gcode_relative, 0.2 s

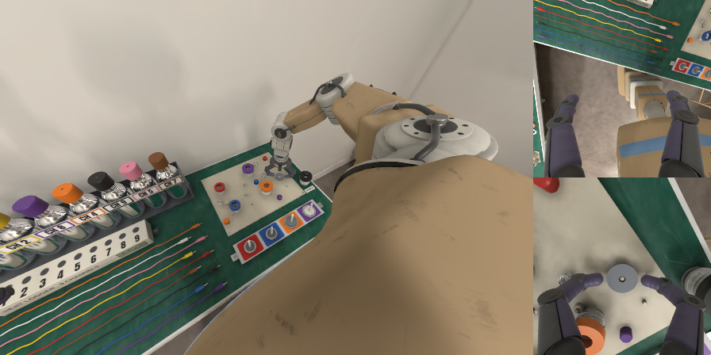R 373 -512 10, 6 -11 -99, -85 -53 0, 51, tips 0 -34 132, 0 33 133. L 294 183 448, 0 0 -100, 0 -100 0, 126, tips 0 75 146, 0 -74 147. Base. Head -49 51. Camera 68 -60 666, 41 -48 -77, -76 -65 0

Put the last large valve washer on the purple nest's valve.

T1 G91 G1 X0.6 Y-0.3 Z-2.0 A0.0 B0.0 C0.0 S27.1
T1 M100 (thumb) 0.0 12.1 -2.6
T1 M100 (index) 0.0 -12.1 -2.9
